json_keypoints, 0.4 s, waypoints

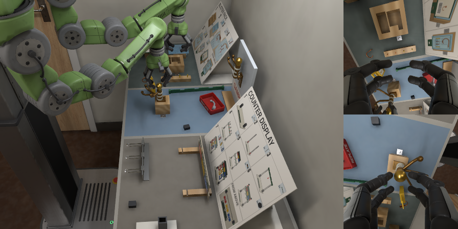R 411 169 146, 0 0 -100, -97 -23 0, 32, tips 18 -24 147, 18 24 147, -18 24 147, -18 -24 147. L 507 377 181, 0 0 -100, 98 -21 0, 32, tips 18 24 130, 18 -24 130, -18 -24 131, -18 24 130. Base. Camera 423 -817 887, 3 72 -69, 100 -5 0
{"right": {"points": [411.3, 168.5, 265.5, 436.7, 175.0, 145.5, 385.6, 163.1, 145.5], "thumb": [18.1, -24.3, 146.7], "index": [18.4, 24.2, 147.0], "middle": [-18.4, 24.0, 146.6], "ring": [-18.4, -24.0, 146.8]}, "left": {"points": [506.9, 376.8, 301.2, 532.5, 371.1, 181.2, 481.3, 382.2, 181.2], "thumb": [18.4, 24.0, 130.4], "index": [18.4, -24.4, 130.4], "middle": [-18.4, -24.0, 130.6], "ring": [-18.4, 23.6, 130.5]}, "base": [0.0, 0.0, 0.000]}

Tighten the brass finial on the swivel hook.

{"right": {"points": [399.9, 157.6, 265.3, 409.6, 182.0, 145.4, 389.8, 133.9, 145.3], "thumb": [18.1, -23.5, 146.3], "index": [18.4, 24.1, 147.0], "middle": [-18.4, 24.1, 146.5], "ring": [-18.4, -24.1, 146.7]}, "left": {"points": [507.0, 376.7, 301.3, 532.6, 371.0, 181.3, 481.5, 382.1, 181.3], "thumb": [18.4, 24.5, 130.2], "index": [18.4, -24.6, 130.8], "middle": [-18.4, -24.1, 130.5], "ring": [-18.4, 23.4, 130.6]}, "base": [0.1, 0.0, 0.000]}
